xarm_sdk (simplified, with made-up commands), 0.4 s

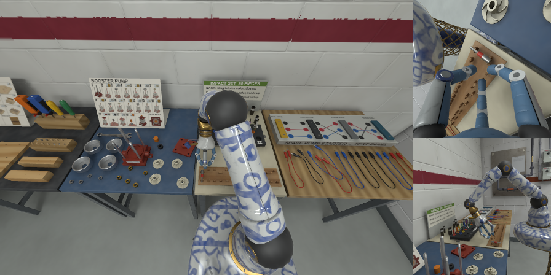R 386 170 65, -53 -1 -85, 85 -4 -53, 23, tips 0 -20 147, 17 9 146, -17 10 146. Base. Camera 16 154 727, 63 2 -78, 3 -100 0
arm.set_servo_cartesian([385.5, 170.5, 65.2, -148.0, 1.5, 88.4])
arm.set_gripper_position(140)
arm.move_thumb(0.0, -20.2, 146.7)
arm.move_index(17.0, 9.4, 146.4)
arm.move_middle(-17.0, 9.5, 146.4)
base.move(0.0, 0.0, 0.0)

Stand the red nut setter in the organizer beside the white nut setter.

arm.set_servo_cartesian([366.9, 186.6, 57.2, -142.0, -0.4, 90.4])
arm.set_gripper_position(143)
arm.move_thumb(0.0, -20.4, 146.8)
arm.move_index(17.3, 9.6, 146.5)
arm.move_middle(-17.3, 9.6, 146.5)
base.move(-0.2, -0.1, 0.0)
